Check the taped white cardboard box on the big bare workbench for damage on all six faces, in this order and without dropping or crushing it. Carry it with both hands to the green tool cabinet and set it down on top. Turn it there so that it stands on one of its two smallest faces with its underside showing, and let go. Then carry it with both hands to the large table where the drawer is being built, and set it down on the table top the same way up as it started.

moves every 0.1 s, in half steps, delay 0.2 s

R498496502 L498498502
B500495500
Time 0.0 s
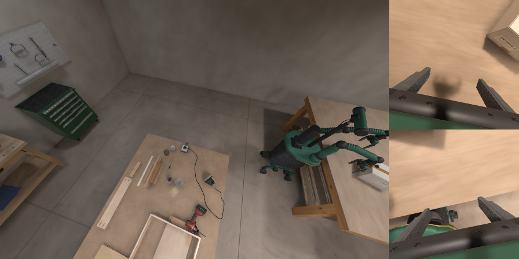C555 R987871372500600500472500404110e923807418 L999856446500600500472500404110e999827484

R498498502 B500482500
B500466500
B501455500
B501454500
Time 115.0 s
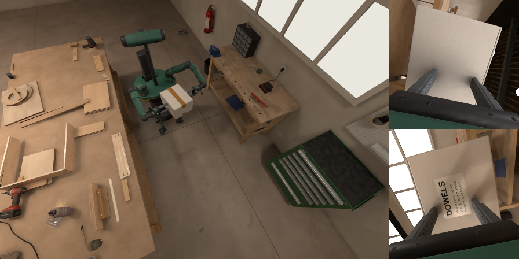C563 R436820478583501556499600499080e347791506 L483819513424499435501400500079e490800620

B496498492
B497499494
hold
B499500498
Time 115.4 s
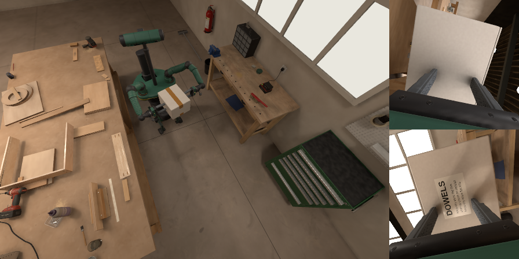C563 R431820477584501554499600500080e343791508 L478819512422499437501400500079e488800618

B499499497
B497499495
B496498493
B494498490
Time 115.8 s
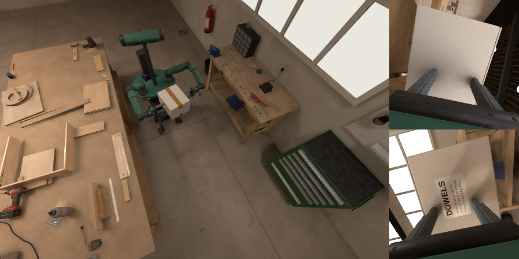C563 R429820477585501553499600500080e341791509 L477820511421499438502400500079e488800617

B493497488
B492497486
B492497485
B491497484
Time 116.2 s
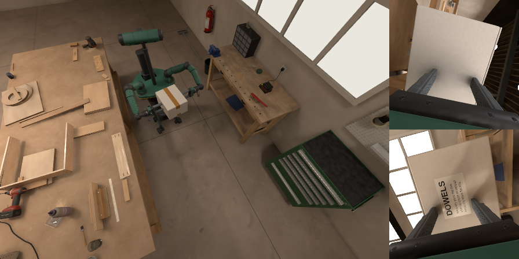C563 R421820477586501550499600499080e335791512 L471819509419499441502400500079e485800615

B491497484
B491497484
B491497484
B491497485
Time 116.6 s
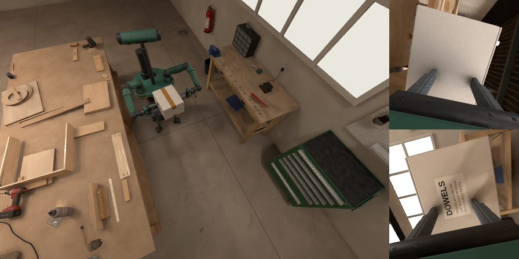C563 R411820477589501546499600500080e327791516 L462819507416499445501400500079e482800612

B492497486
B494497488
B495498491
B496498493
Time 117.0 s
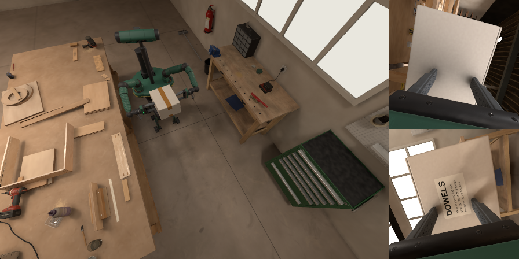C563 R402820478591501542499600500080e320791520 L454819506414499449501400500079e479800609

B497499495
hold
B499500498
B498499497
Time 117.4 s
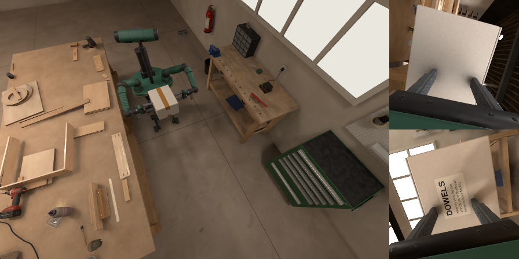C563 R399820478591501541499600500080e317791522 L452819505413499450501400500079e478800608

B497499495
B496498492
B494498489
B493497487
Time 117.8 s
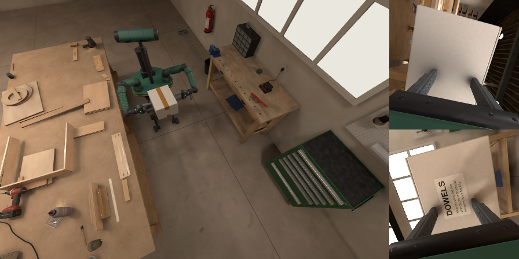C563 R397820479592501539499600500080e315791524 L449820505412499452502400500079e477800607

B492497486
B491497485
B491497484
B491496484
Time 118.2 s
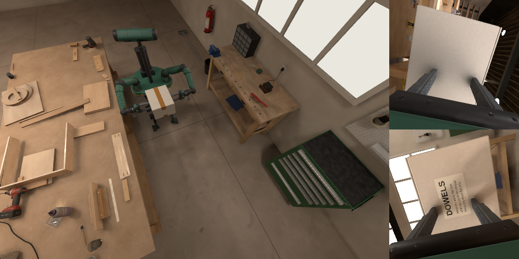C563 R388820480594501535499600500080e308791529 L441819503410499455501400500079e474800605

B491496484
B491497484
B492497485
B492497487
